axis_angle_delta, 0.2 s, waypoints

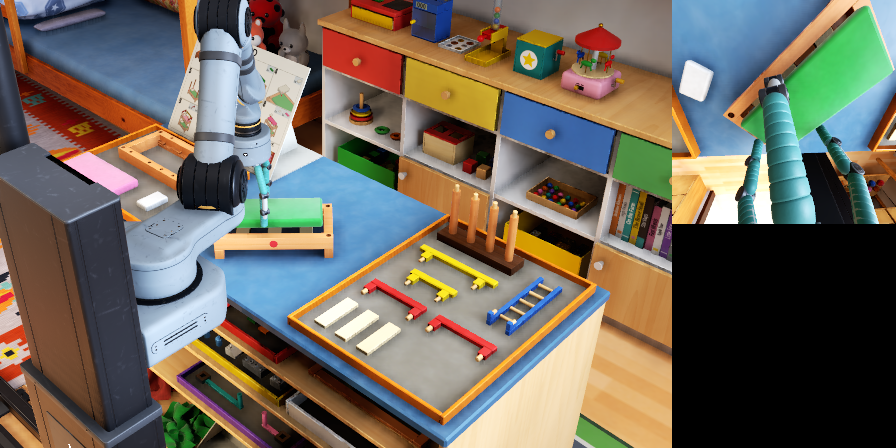R 456 214 84, 0 0 -100, 70 -71 0, 110. Base. Camera -578 -1011 1106, 61 57 -55, 69 -73 1

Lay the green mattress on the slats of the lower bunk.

position: 0.0 0.0 0.0; rotation: 0.22 0.66 -0.71 0.4; gripper: 10.0
base: 0.0 0.0 0.0
